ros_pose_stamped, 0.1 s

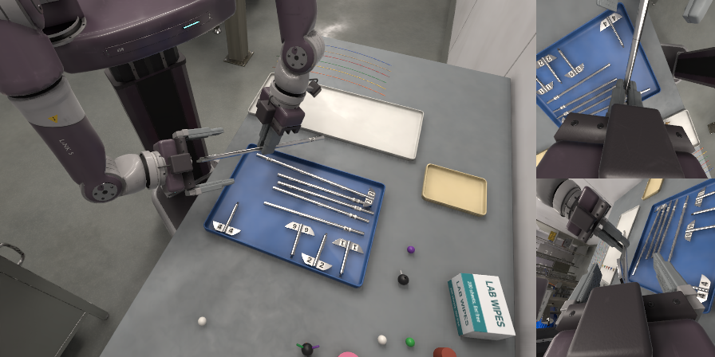R 440 -36 194, 10 94 -33, 75 -28 -59, 93. L 447 71 163, -3 -33 -94, -100 9 0, 9. Base. Camera 829 -187 717, -46 32 -83, 57 82 0
right_pose: {position: {x: 0.4402, y: -0.0356, z: 0.1942}, orientation: {x: -0.752, y: -0.314, z: -0.277, w: 0.509}}
right_gripper: {position: 0.0934}
left_pose: {position: {x: 0.4468, y: 0.0713, z: 0.1633}, orientation: {x: 0.664, y: -0.728, z: 0.113, w: 0.126}}
left_gripper: {position: 0.0093}
base: {forward: 0.0000, left: 0.0000, turn_left: 0.000}

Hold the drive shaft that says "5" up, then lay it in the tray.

right_pose: {position: {x: 0.4406, y: -0.0347, z: 0.1936}, orientation: {x: -0.753, y: -0.314, z: -0.276, w: 0.508}}
left_pose: {position: {x: 0.4472, y: 0.0716, z: 0.1638}, orientation: {x: 0.664, y: -0.728, z: 0.113, w: 0.127}}
left_gripper: {position: 0.0000}
